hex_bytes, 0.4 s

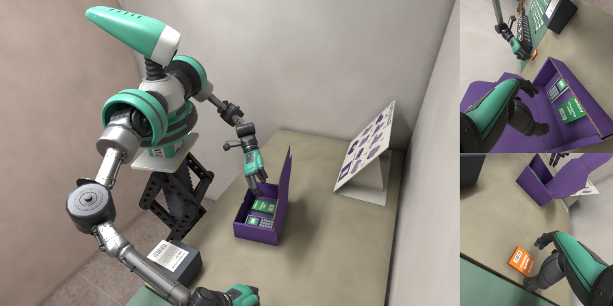R -37 738 340, 19 97 -13, 54 1 84, 74, tips 15 2 124, 23 91 126, 6 91 126, -10 40 66, -22 39 60. L 53 664 765, 43 89 -17, 28 5 96, 69, tips 15 -4 124, 23 -89 125, 7 -89 126, -10 -40 66, -22 -39 59. Base. Camera 792, -6 55 83, 99 10 0

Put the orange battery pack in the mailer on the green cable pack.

85C8039968008008003A7800800800800800800800800800800800800800800800800800800800800800478800800800800800800800800800800800800800800800800800800
